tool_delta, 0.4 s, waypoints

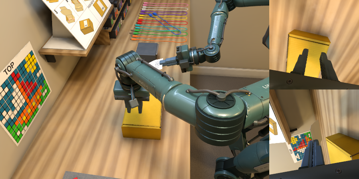R 84 613 798, -95 29 14, 29 96 -4, 0. L -38 595 521, 2 100 6, -99 1 13, 28. Base. Camera 1553, -4 69 72, 100 6 0

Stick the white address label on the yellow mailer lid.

R345496525498498500501 L500500501
